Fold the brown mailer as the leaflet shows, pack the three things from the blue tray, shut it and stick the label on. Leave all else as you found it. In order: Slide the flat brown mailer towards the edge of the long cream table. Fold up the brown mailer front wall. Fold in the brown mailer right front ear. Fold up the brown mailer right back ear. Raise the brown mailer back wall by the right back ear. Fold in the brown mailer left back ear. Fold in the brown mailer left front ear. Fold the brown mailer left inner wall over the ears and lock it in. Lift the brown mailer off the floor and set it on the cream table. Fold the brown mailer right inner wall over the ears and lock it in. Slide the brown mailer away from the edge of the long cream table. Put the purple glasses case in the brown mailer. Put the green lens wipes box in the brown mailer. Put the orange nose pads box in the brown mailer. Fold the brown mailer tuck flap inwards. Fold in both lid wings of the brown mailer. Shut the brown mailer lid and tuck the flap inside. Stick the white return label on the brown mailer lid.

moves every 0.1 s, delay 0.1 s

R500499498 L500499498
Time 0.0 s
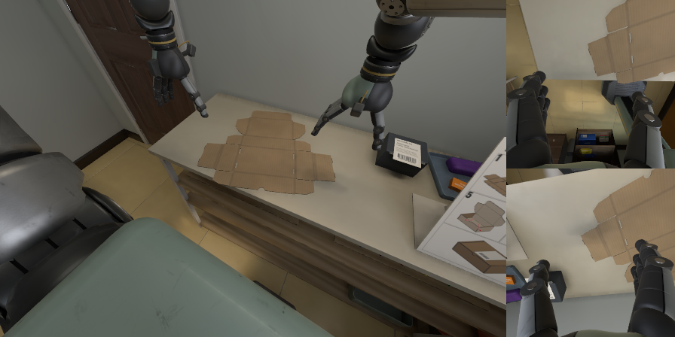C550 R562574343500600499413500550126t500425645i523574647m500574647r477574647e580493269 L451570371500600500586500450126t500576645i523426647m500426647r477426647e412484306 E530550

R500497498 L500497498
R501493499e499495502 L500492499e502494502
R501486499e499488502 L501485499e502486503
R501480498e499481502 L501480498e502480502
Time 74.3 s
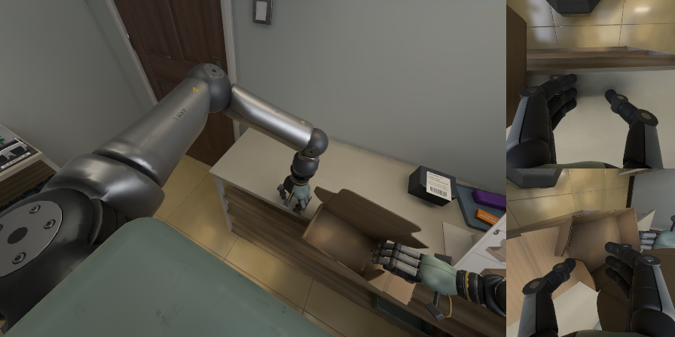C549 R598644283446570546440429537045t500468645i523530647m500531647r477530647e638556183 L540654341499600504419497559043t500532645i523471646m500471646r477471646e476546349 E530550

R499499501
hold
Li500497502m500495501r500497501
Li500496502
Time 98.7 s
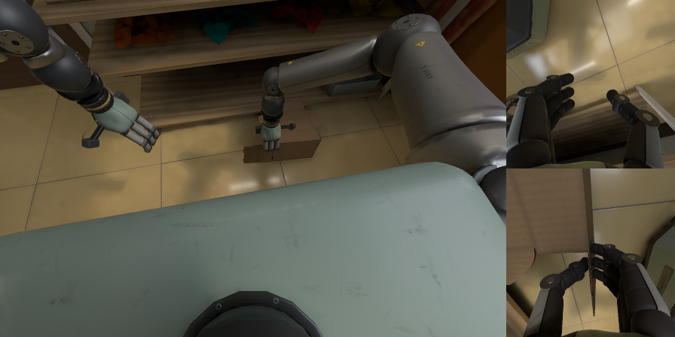C568 R519673345502599487517486402000t500492643i523508646m500508645r477508646e575558338 L420614320500600500406500534050t500535645i523466647m500467647r477467646e370520272 E490569

R500499499
hold
R500498499501500500500t500516492i500488494m500491496r500489495
R500490499508500501500t500518491i500487494m500490496r500487495
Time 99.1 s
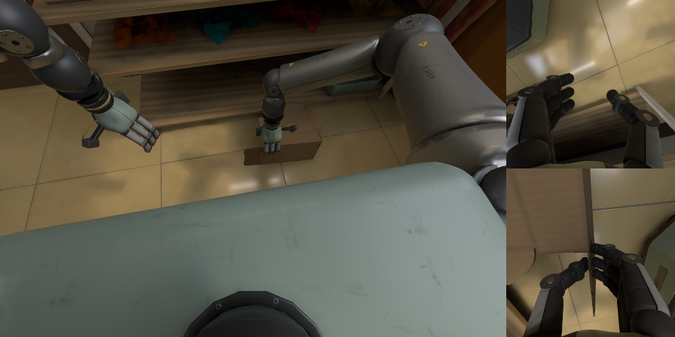C568 R519673343502599486517486403000t500492643i523508646m500508645r477508646e575558338 L420614320500600500406500534050t500535645i523466647m500467647r477467646e370520272 E490569

R500480498515500502500r500487494
R500476497518500503500
R500476497519500503500i500486493
R500477496518499504500
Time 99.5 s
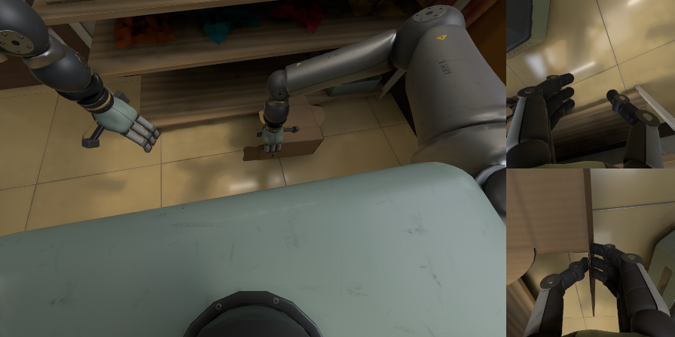C568 R519667343499600504518504402000t500492644i523508646m500508646r477507646e581554337 L420614320500600500406500534050t500535645i523466647m500467647r477467646e370520272 E490569

R500477495517497505500
R501479494517495506500
R501481494516494508500e523495492
R501483494515493508500
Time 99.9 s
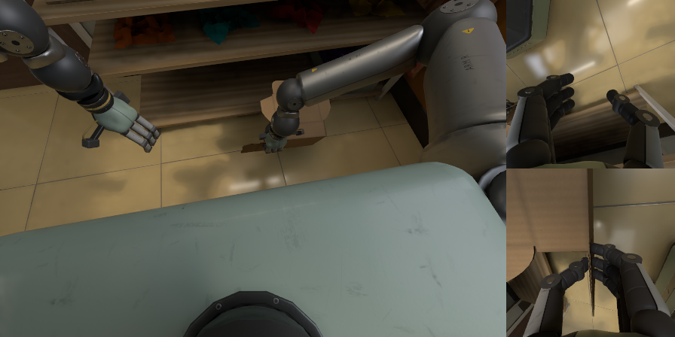C568 R519657341491595530520531407000t500492644i523508646m500508646r477507645e589550335 L420614320500600500406500534050t500535645i523466647m500467647r477467646e370520272 E490569

R501483493514492508500
R501484492514491509500
R502486493513491509500
R502487494511491508500
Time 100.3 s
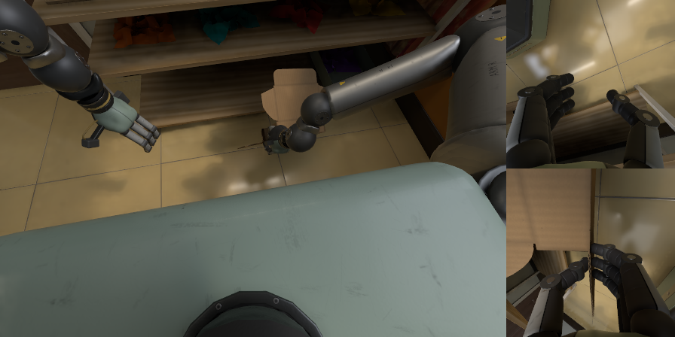C568 R519650339474585546525552418000t500492644i523508646m500508646r477507645e603551328 L420614320500600500406500534050t500535645i523466647m500467647r477467646e370520272 E490569

R502488494510491508500e543519460
R502488495511491508500e540523458
R503487496512490509500e532523459
R502486496513489510500e527517462
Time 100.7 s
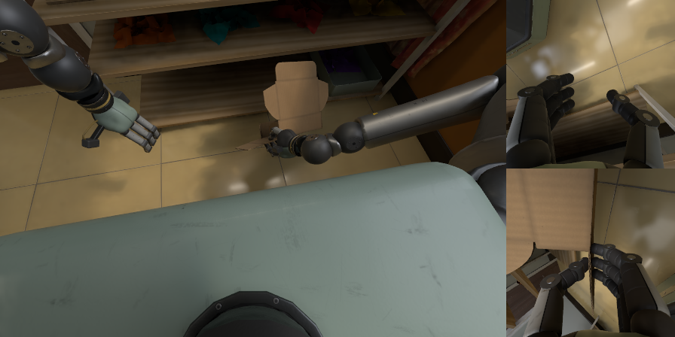C568 R519645336458573554528567431000t500492644i523508646m500508646r477507645e622558312 L420614320500600500406500534050t500535645i523466647m500467647r477467646e369520272 E490569

R503485496514489510500e522514464
R502486495514489510500e517509470
R502487494514489510500e514505475
R502486495513489510500e510502479
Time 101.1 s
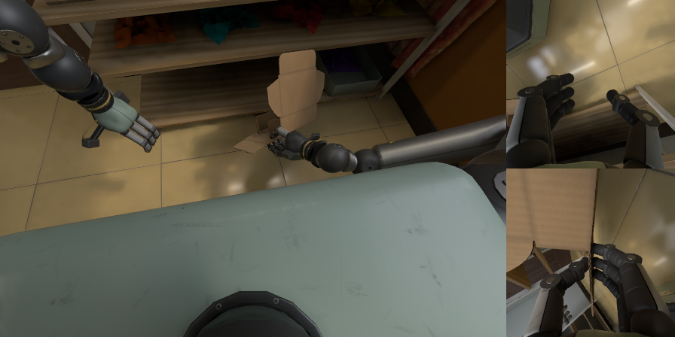C568 R520638334440556558526582449000t500492644i523508646m500508646r477507645e632564297 L420614320500600500406500534050t500535645i523466647m500467647r477467646e369520272 E490569

R501486494513489509500
R501487494513489509500
R501487494513489510500
R501487494512489510500
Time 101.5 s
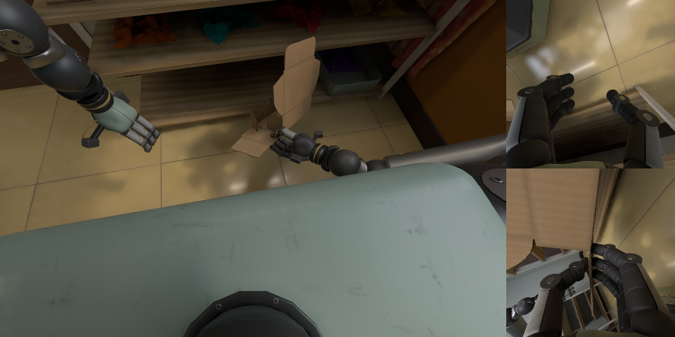C568 R520632332425535555521593469000t500492644i523508646m500508646r477507645e636563290 L420613320500600500406500534050t500535645i523466647m500467647r477467646e369520272 E490569

R501487494512489509500e501503493
R501487494513489509500m500490495
R501487494513489510500
R500488496510491508500
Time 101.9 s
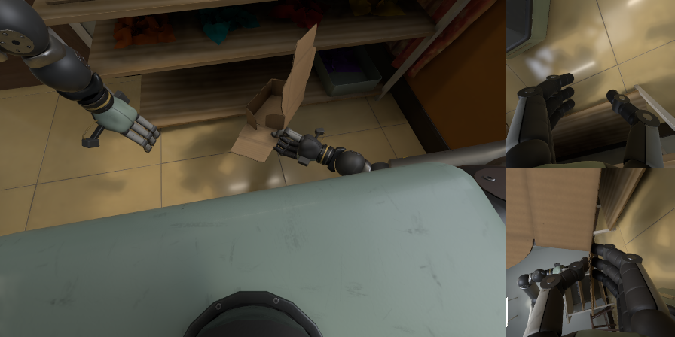C568 R520627329413515547510599489000t500492644i523508646m500508645r477507645e637563287 L420614321500600500406500534050t500535645i523466647m500467647r477467646e369520272 E490569

R500494497506496504500
R500497499502499501500
R500500499
hold
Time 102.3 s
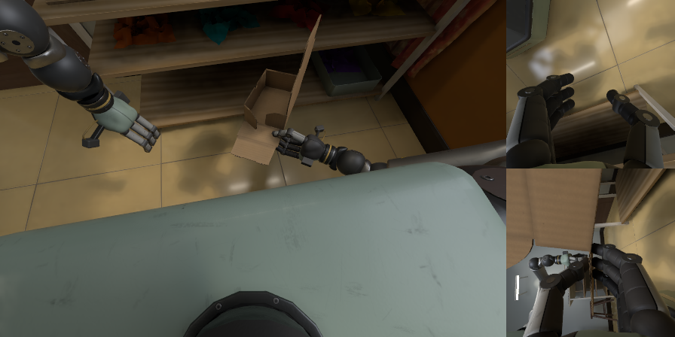C568 R520623328409504541503600499000t500492644i523508646m500508645r477507645e637564287 L420614320500600500406500534050t500535645i523466647m500467647r477467646e369520272 E490569

hold
hold
hold
hold
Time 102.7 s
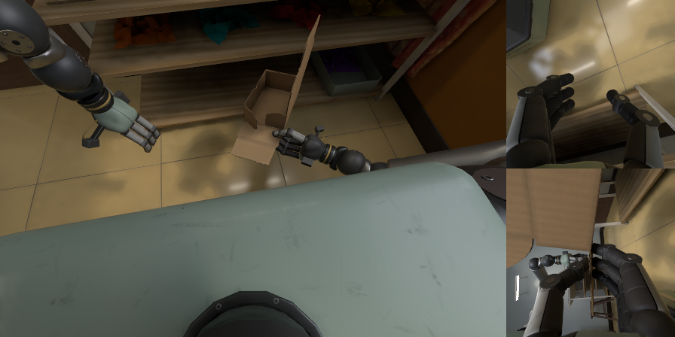C568 R520624328409504540504600498000t500492644i523508646m500508645r477507645e637564287 L420614320500600500406500534050t500535645i523466647m500467647r477467646e369520272 E490569

L500499500
R500497500 L500497500
R500494500e499495501 L500493500e500494501
R500490499e499491502 L500489499e500490501
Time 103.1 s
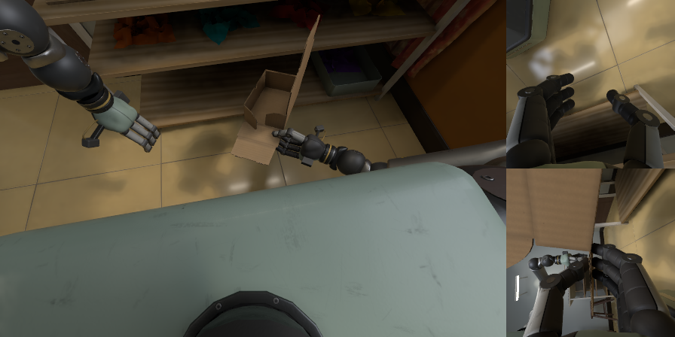C568 R520623328409504540504600498000t500492644i523508646m500508645r477507645e637564287 L420613321500600500406500534050t500535645i523466647m500467647r477467646e369520272 E490569

R500487499e499488502 L500487499e500487501
R500484500501500500500t500517491i500485492e499486501 L500485499e500485501
R500480500e499482500 L500481500e500481501
R500478499e500479500 L500478500e500479501
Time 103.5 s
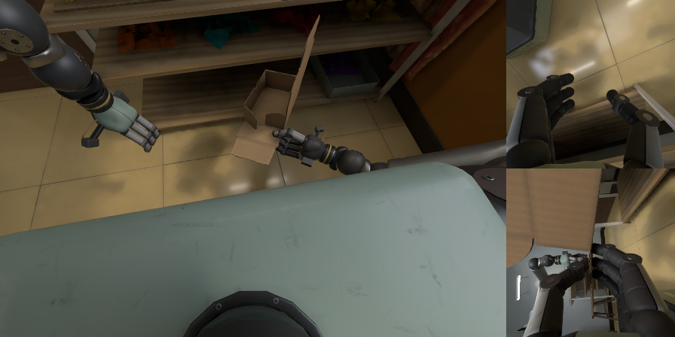C568 R520624328409504541503600498000t500492644i523508646m500508645r477507645e636564288 L420613320500600500406500534050t500535645i523466647m500467647r477467646e369520272 E490569

R500475499e500478500 L500476499e500478500
R500473500e502477498 L500473499e500477499
R500475500e501478499 L499475499e500478500
R500478499e500480500 L499479500e500479501
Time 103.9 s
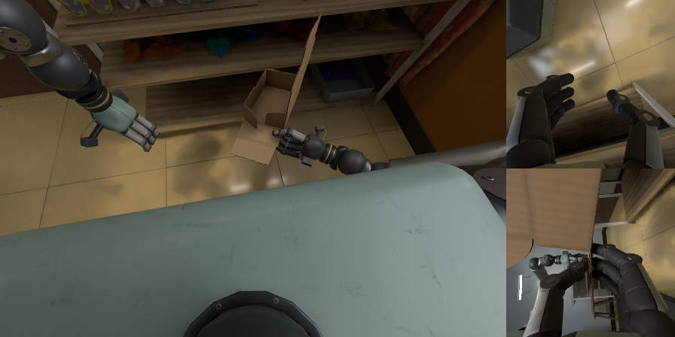C568 R520622328409504541503600499000t500492644i523508646m500508645r477507645e637564287 L420612320500600500406500534050t500535645i523466647m500467647r477467646e369519272 E490569

R500478500e499480501 L500479500e500479501
R500479500e499481501 L500479499e500480501
R500477499e500479500 L500478499e500479500
R500479499e500480500 L500479500e501480501
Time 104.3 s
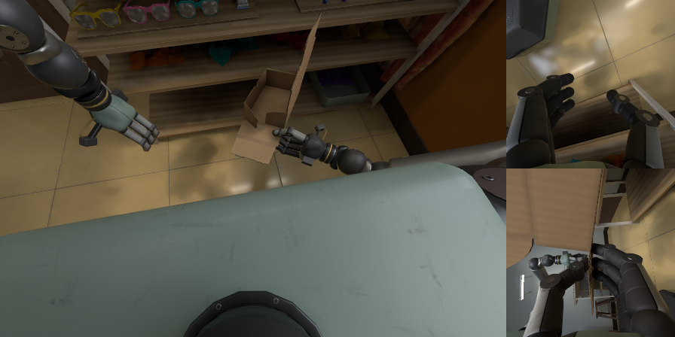C568 R520622328409504541503600499000t500492644i523508646m500508645r477507645e637564287 L420612320500600500406500534050t500535645i523466647m500467647r477467646e369520272 E490569

R500481500e499482501 L500480500e501481501
R500481500e499482501 L500481499e500482501
R500479499e500480500 L500480499e500480501
R500478499e499479501 L500479499e500479501
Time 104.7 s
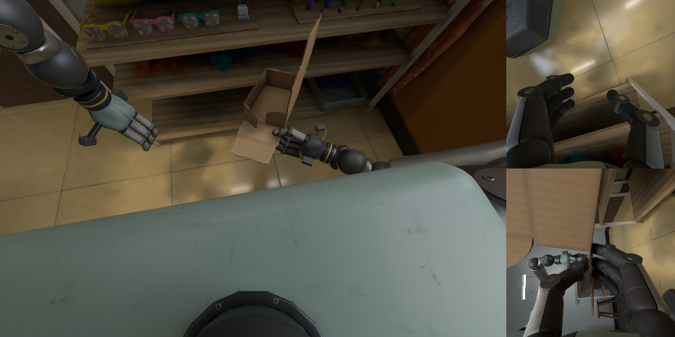C568 R520622328409504541503600499000t500492644i523508646m500508645r477507645e637563287 L420612320500600500406500534050t500535645i523466647m500467647r477467646e369519272 E490569

R500478499e499479501 L500478500e500479501
R500476500e500478500 L500476500e500478500
R500478499t500516492m500489495e500480500 L500478499e501479500
R500481500e499482501 L500481499e501481501
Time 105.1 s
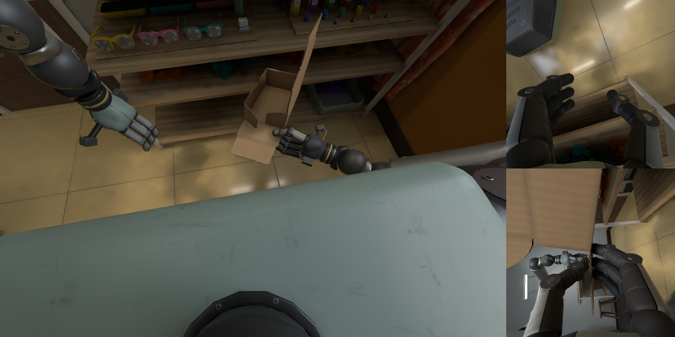C568 R520622328409504541503600499000t500492644i523508646m500508645r477507645e637563287 L420612321500600500406500534050t500535645i523466647m500467647r477467646e369520272 E490569

R500481500e499482501 L500481499e500481501
R500480500e499481501 L500480499e500480501
R500478499e500480500 L500479499e500480501
R499478499e500480500 L500479499e500480501
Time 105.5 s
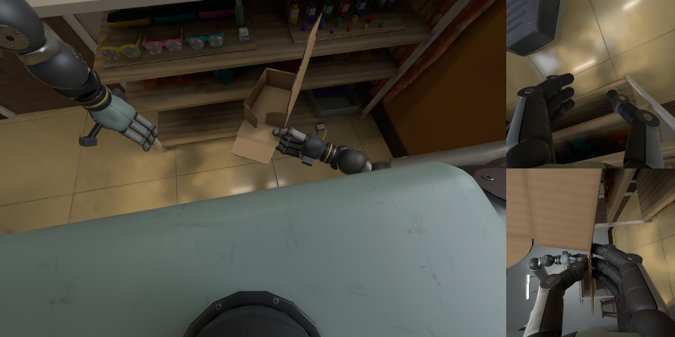C568 R520622328409504541503600499000t500492644i523508646m500508645r477507645e637564287 L420612320500600500406500534050t500535645i523466647m500467647r477467646e369519272 E490569

R500477499e500479501 L500478500e500479501
R500478500e500479501 L500478500e501479501
R500480500e500481501 L500480499e500480501
R500481499e499481501 L500480499e500480501
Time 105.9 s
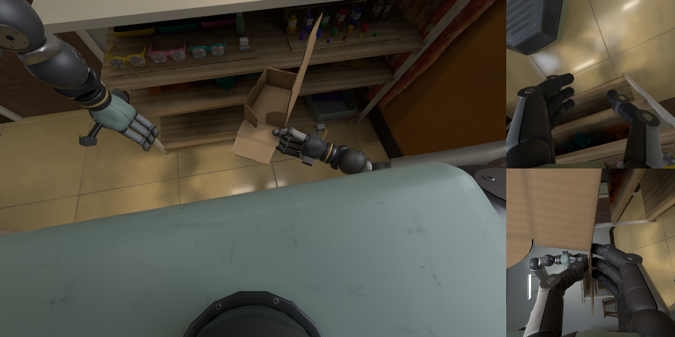C568 R520622328409504541503600499000t500492644i523508646m500508645r477507645e637563287 L420612321500600500406500534050t500535645i523466647m500467647r477467646e369519272 E490569

R500478499e499479501 L500479499e500479501
R500478499e499479501 L500478499e500479501
R500476499e500478500 L499476499e500478500
R500476499e500478500 L500476500e501477500
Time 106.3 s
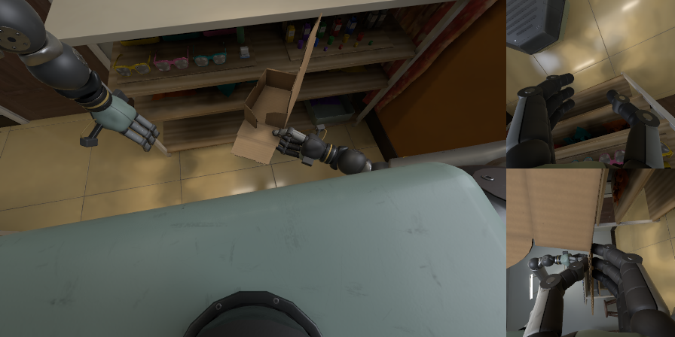C568 R520622328409504541503600499000t500492644i523508646m500508645r477507645e637564287 L420612320500600500406500534050t500535645i523466647m500467647r477467646e369520272 E490569

R500480499e499481501 L500480499e501480501
R500480500e499481501 L500480499e500480501
R500478500e500480501 L500479499e500480501
R500478499e500480500 L500479500e501480501
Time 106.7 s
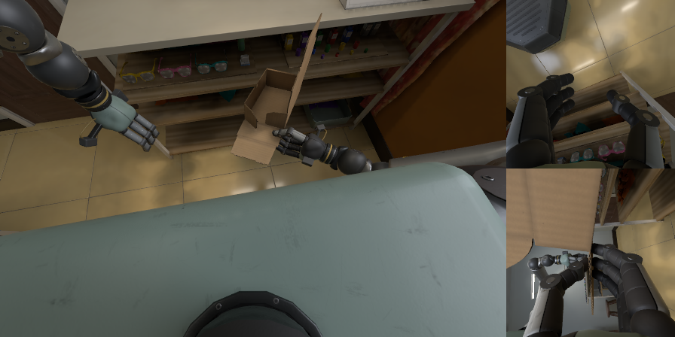C568 R520622328409504541503600499000t500492644i523508646m500508645r477507645e637564287 L420612320500600500406500534050t500535645i523466647m500467647r477467646e369520272 E490569

R500482499e499483501 L500482499e500482501
R500481499e499482501 L500481499e500481501
R499479499e500480500 L500479499e500480501
R499477499e500479501 L500477499e500478501
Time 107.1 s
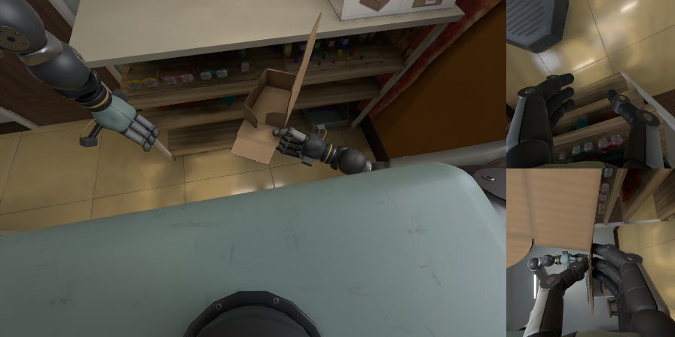C568 R520622328409504541503600499000t500492644i523508646m500508645r477507645e637564287 L420612320500600500406500534050t500535645i523466647m500467647r477467646e369519272 E490569

R500480499e499480502 L500480499e500480501
R500482500e498482502 L500483499e501481502
R500485499e498484503 L500485500e501482502
R500489499e498489502 L500489499e500488501
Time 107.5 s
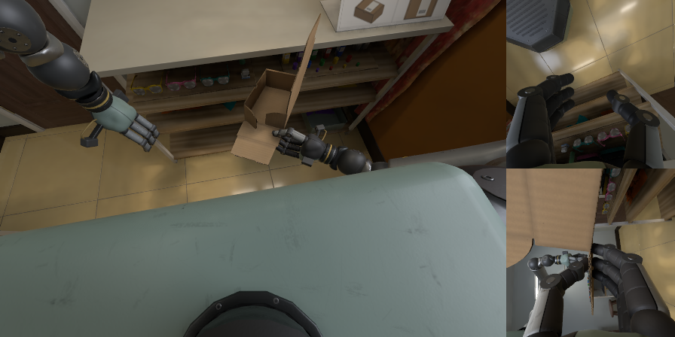C568 R520623328409504541503600499000t500492644i523508646m500508645r477507645e637564287 L420613320500600500406500534050t500535645i523466647m500467647r477467646e369520272 E490569

R500492499e499493501 L500492499e500493501
R500495499 L500495499
hold
hold
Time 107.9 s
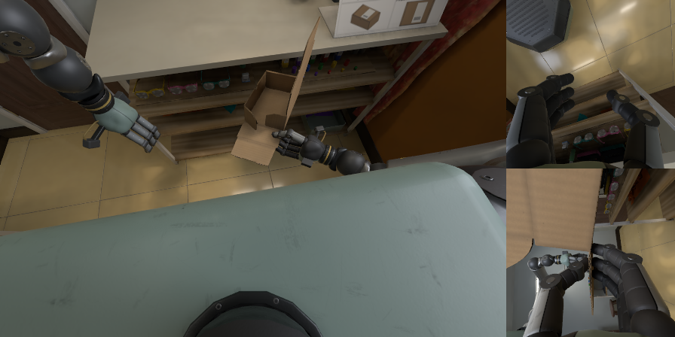C568 R520624328409504541503600499000t500492644i523508646m500508645r477507645e636565287 L420614320500600500406500534050t500535645i523466647m500467647r477467646e369520272 E490569

R500496500 L500497499
R500492500e500494500 L500493499e500494500
R500487499e499488501 L500486499e500487501
R500481499e499482501 L500481499e500481501
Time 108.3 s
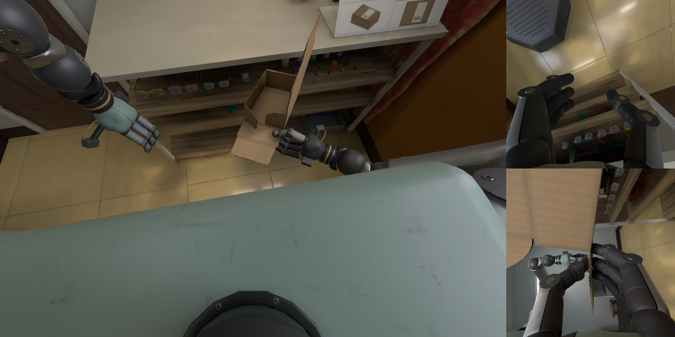C568 R520623328409504541503600499000t500492644i523508646m500508645r477507645e637564287 L420613320500600500406500534050t500535645i523466647m500467647r477467646e369520272 E490569

R500477499e500479500 L499477499e501478500
R500473499e502477498 L499473499e501477499
R500477499e501480499 L500477499e500481500
R500479499e500481500 L500479499e500481501
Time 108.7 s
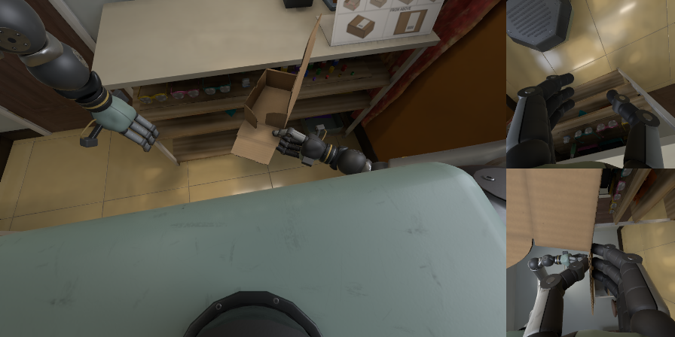C568 R520622328409504541503600499000t500492644i523508646m500508645r477507645e637563287 L420612320500600500406500534050t500535645i523466647m500467647r477467646e369519271 E490569

R500479499e500481500 L500480499e500480502
R500478499e500479500 L500478500e501479501
R500480499e499481501 L500480499e501481501
R500481499t500515493r500487493e499482501 L500482499e500482501
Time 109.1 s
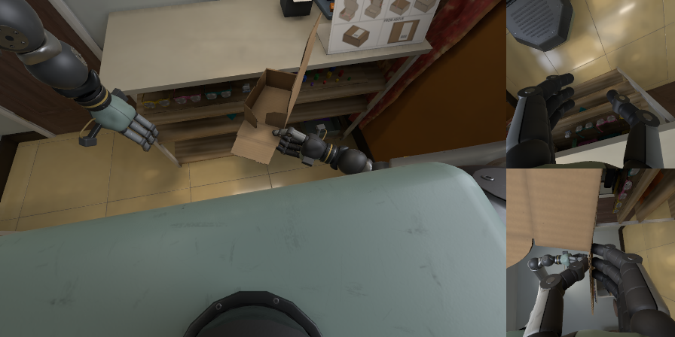C568 R520622328409504540503600499000t500492644i523508646m500508645r477507645e637563286 L420612320500600500406500534050t500535645i523466647m500467647r477467646e369519271 E490569

R500480499e499481501 L500481499e500481501
R500480499e499481501 L500480499e500480501
R500478499e499480501 L500478499e500479501
R500478499e500479501 L500478499e500479501
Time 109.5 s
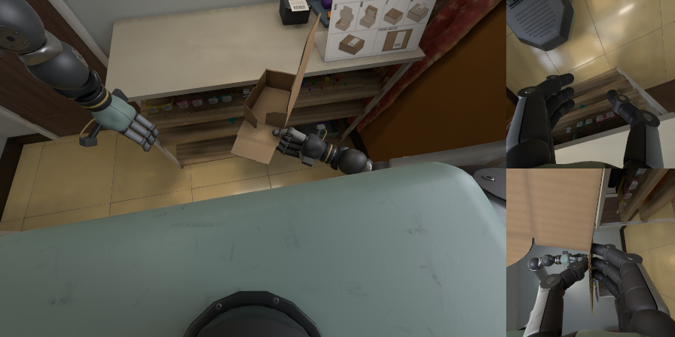C568 R520622328409504541503600499000t500492644i523508646m500507645r477506645e637563286 L420612320500600500406500534050t500535645i523466647m500467647r477467646e369520272 E490569

R499478499e500480501 L500478499e500479501
R499479499e499481501 L500479499e500479501
R500482499e498482502 L500482499e500480502
R500487499e497486504 L499488499e500484502
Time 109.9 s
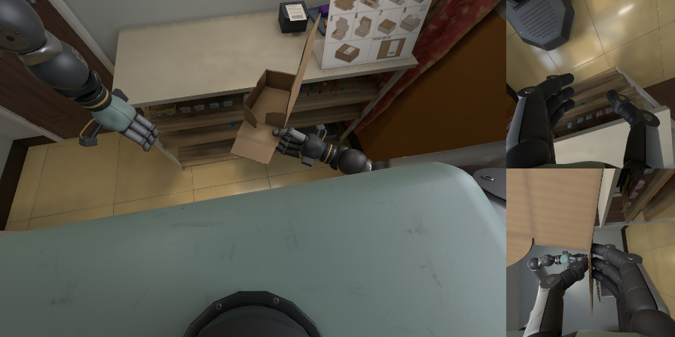C568 R520622328409504541503600499000t500492644i523508646m500507645r477506645e637564286 L420612320500600500406500534050t500535645i523466647m500467647r477467646e369520272 E490569

R500494499 L499494499
L500498499
hold
hold
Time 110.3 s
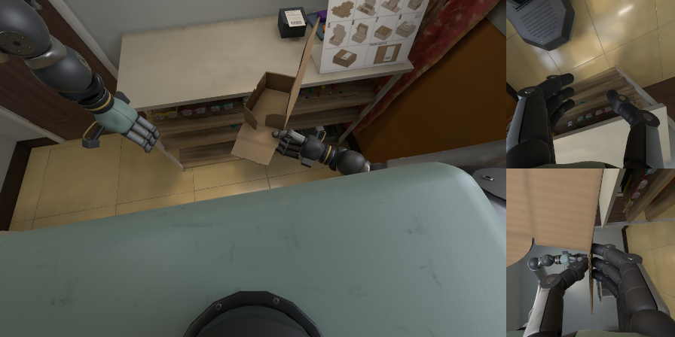C568 R520624328409504540503600499000t500492644i523508646m500507645r477506645e636565287 L420614320500600500406500534050t500535645i523466647m500467647r477467646e369520272 E490569

hold
E502499
E516487
E542465
E567444
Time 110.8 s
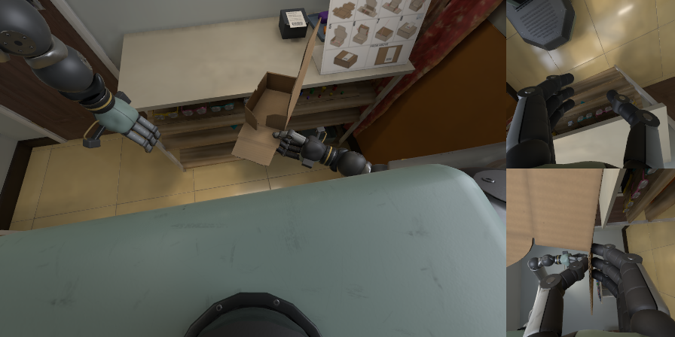C568 R522624327409504542503600499000t500492644i523508646m500507645r477506645e637565285 L421614321500600500406500535050t500535645i523466647m500467647r477467646e370520274 E491568

Ri500484492m500489494r500488494 E575437
E560450
hold
hold
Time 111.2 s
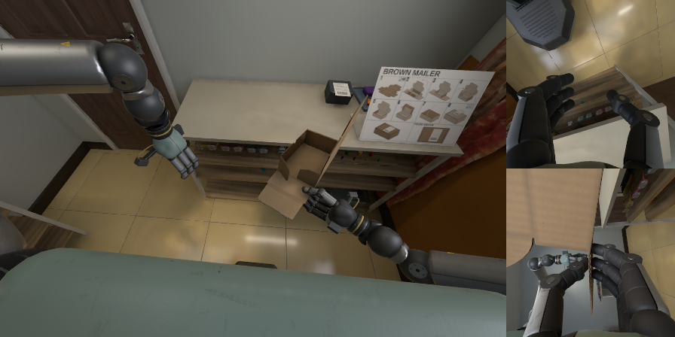C554 R545627314424504565503600498000t500492644i523508646m500507645r477506645e645568241 L448617336500600500420500560050t500535645i523466647m500467647r477467646e385524304 E507555

hold
hold
hold
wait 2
B503500500
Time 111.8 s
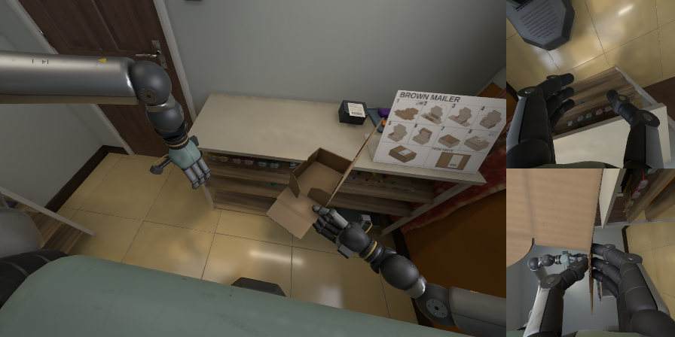C552 R550628311428504569503600498000t500492644i523508646m500507645r477506645e645569233 L453618338500600500423500564050t500535645i523466647m500467647r477467646e389524309 E510552

B513500500
B526500500
B537499500
B546499500
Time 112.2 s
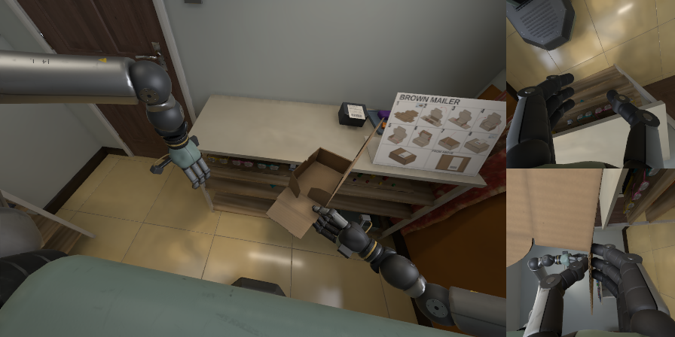C551 R550628312428503569503600498000t500492644i523508646m500507645r477506645e645569235 L453617339500600501423499564050t500535645i523466647m500467647r477467646e389524312 E510552

B552499500
B554499499
B553499499
B548500500
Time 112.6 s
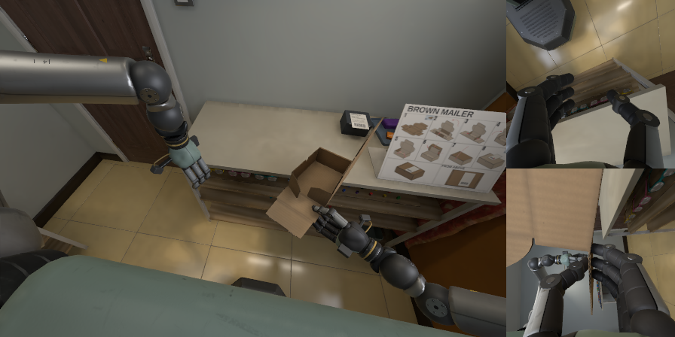C552 R550628311428504569503600497000t500492644i523508646m500507645r477506645e645569233 L453618338500600500423500564050t500535645i523466647m500467647r477467646e389524309 E510552

B540500500
B531499500
B519499500
B507500500
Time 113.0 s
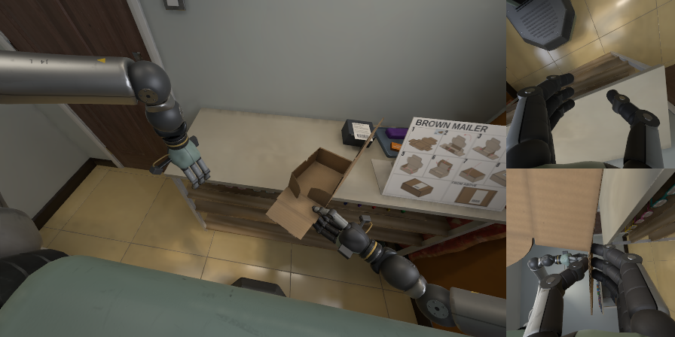C552 R550628310428504569503600497000t500492644i523508646m500507645r477506645e645568231 L453618337500600500423500564050t500535645i523466647m500467647r477467646e389524308 E510552

hold
hold
hold
hold
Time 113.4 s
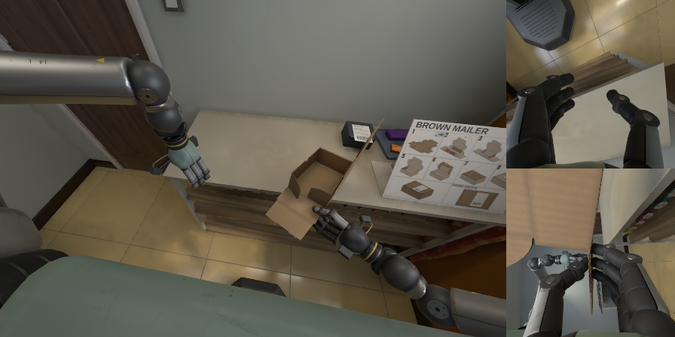C552 R550628310428504569503600498000t500492644i523508646m500507645r477506645e645569233 L453617338500600501423500564050t500535645i523466647m500467647r477467646e389524310 E510552

hold
hold
hold
hold
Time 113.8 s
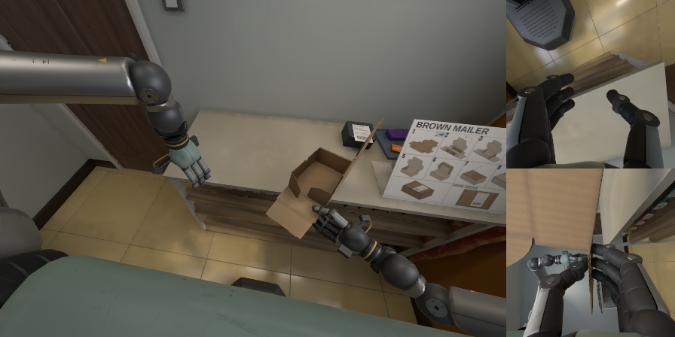C552 R550628310428504569503600498000t500492644i523508646m500507645r477506645e645569232 L453618338500600500423500564050t500535645i523466647m500467647r477467646e389524309 E510552

hold
R482503504501500500500 L506500510500508499500t500498500i500502500m500503500r500501501
R464506509502499500500 L513500522499516499500t500495500i500505500m500505500r500504501
R457507511r500489495 L516500527499519499500i500505500r500505500
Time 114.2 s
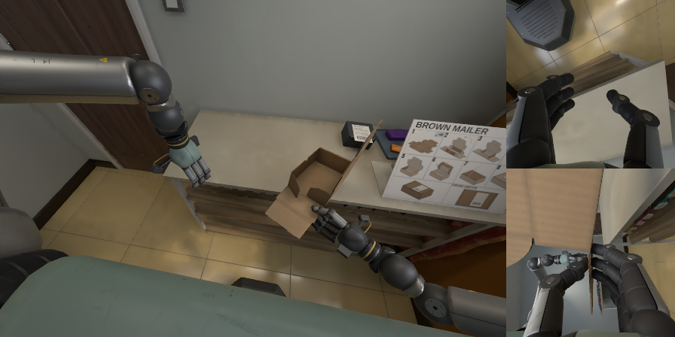C552 R547628311428503569503600498000t500492644i523508646m500507645r477506645e644571235 L454618340500600500426500567050t500534645i523467647m500467647r477467646e390524311 E510552

R458507511502499500500 L515499526500519499500t500492498i500504499m500505499
R458506509502499500500e481528532 L514498524500519499500t500499500i500501500m500502500r500502500
R457506509502499500500e478527532 L515498524500519499500t500500501i500501500
R458506510502499500500e476527529 L515499524500519499500t500501501
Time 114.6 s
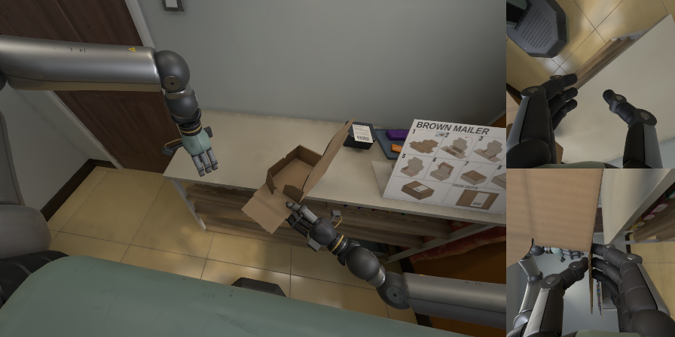C552 R528632316427501568502600501000t500492644i523508646m500507645r477506645e637584248 L461617351501600499448502586038t500528644i523472646m500472647r477472647e399523317 E510552

R458507510502499500500e474527527 L515499526500519498500
R459507509501499500500e473525524 L515499525500519498500
R458506509501499500500e471523522 L515498525500519499500
R459507509502499500500e469522521 L515499524500519499500
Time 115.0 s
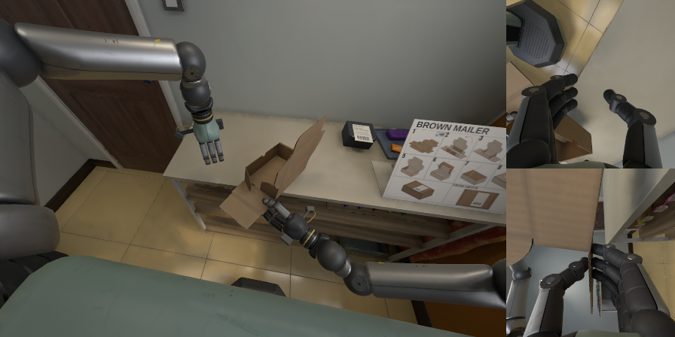C552 R510635320425499567501600503000t500492644i523508646m500507645r477506645e626595260 L468617362502600497475503597040t500530645i523472646m500472647r477472647e410521322 E510552

R461509509502499500500 L516499524500519499500
R468514508 L516499525500519499500
R476518506501499500500 L515499525500519498500
R484521502 L516498525500519498500
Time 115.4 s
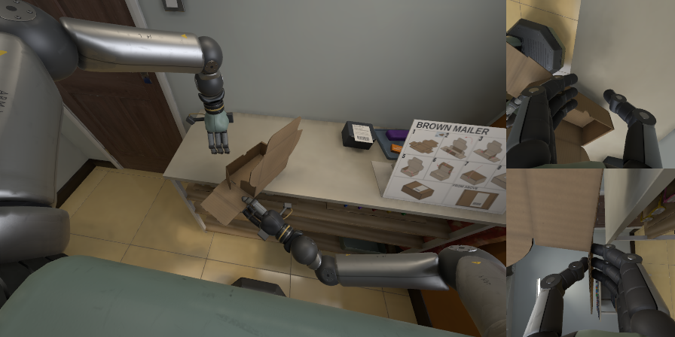C552 R494640325425497566501600505000t500492644i523508646m500507645r477506645e613605267 L474618373502600495503505600040t500530645i523472646m500472647r477472647e423521326 E510552

R492522501 L516498524500519499500
R498522499 L516499524501519499500
R500521499 L516499525501519499500
R500521499 L517500524500519499500
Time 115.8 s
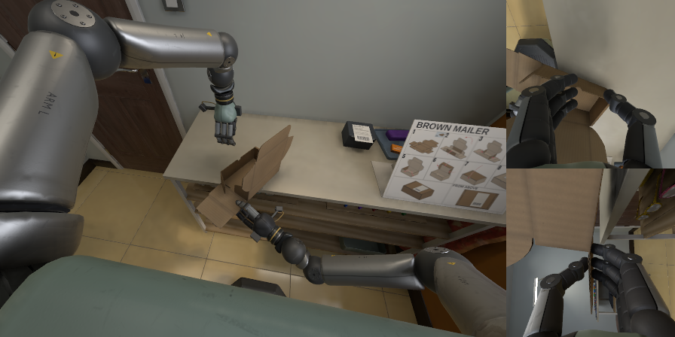C552 R489649325424497565501600506000t500492644i523508645m500507645r477506645e606611267 L481618385502600494532505595040t500530645i523472646m500472647r477472647e438522329 E510552

R500520500 L520502520500519499500
R500512499 L528507510500516499500
R500503499 L534512499501512499500
L534516487501507499500
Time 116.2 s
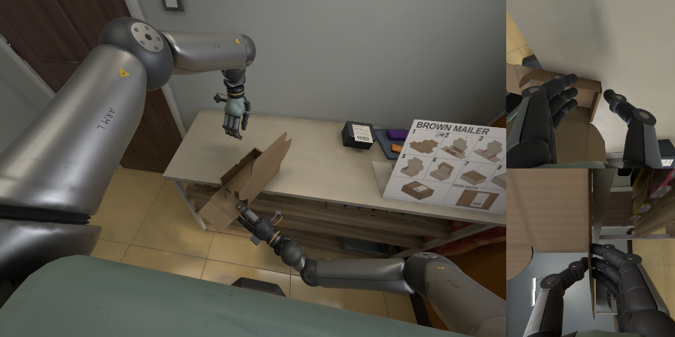C552 R489657325424497565501600506000t500492644i523507645m500507645r477506645e602614265 L490619393501600492556506583040t500530645i523472646m500472647r477472647e458528330 E510552

L532518478500503500500
L532518475
R500499499 L530517476
L518510485
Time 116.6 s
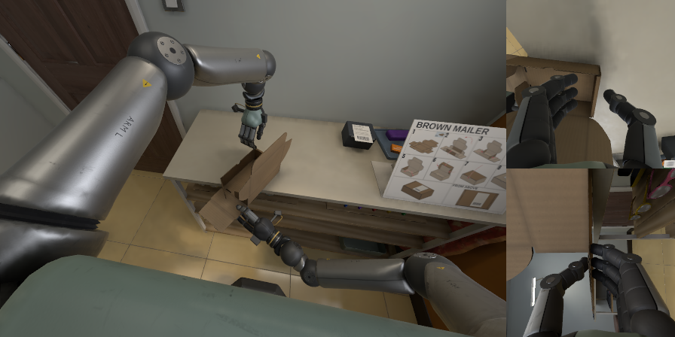C552 R489657325424497565501600506000t500492644i523507645m500507645r477506645e602614265 L506627386501600492562506578040t500530645i523472646m500472647r477472647e464532330 E510552

hold
Rt500517492m500490495
hold
hold
